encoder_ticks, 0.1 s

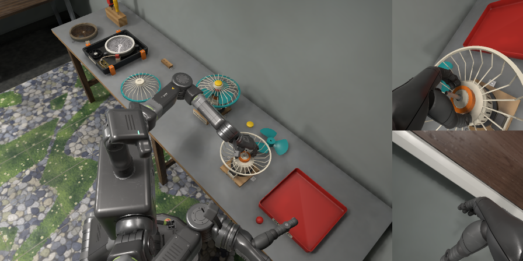R joints 13 132 27 131 -130 82 6, 399 -348 677, 99 3 12, 3 -100 2, 96, tips 15 -12 123, 21 106 124, 4 106 125, -13 107 122, -28 104 102. L joints 79 54 -91 112 44 -68 72, 493 221 123, -1 0 -100, -100 -6 1, 64, tips 16 -7 125, 23 -85 125, 6 -86 125, -10 -42 59, -22 -41 54. Torso joints 326. Base. Camera 155 -478 1298, 9 59 -80, 99 -13 1
2198,3551,2358,3537,567,2975,2118,96,15,-12,123,21,106,124,4,106,125,-13,107,122,-28,104,102,2947,2664,1010,3327,2552,1275,2864,64,16,-7,125,23,-85,125,6,-86,125,-10,-42,59,-22,-41,54,326,0,0,2048

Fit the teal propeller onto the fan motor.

2198,3550,2358,3537,567,2975,2118,96,15,-12,123,21,106,124,4,106,125,-13,107,122,-28,104,102,2951,2665,1012,3330,2557,1272,2862,67,15,-5,125,23,-89,125,6,-89,125,-10,-41,63,-21,-39,57,326,0,0,2048
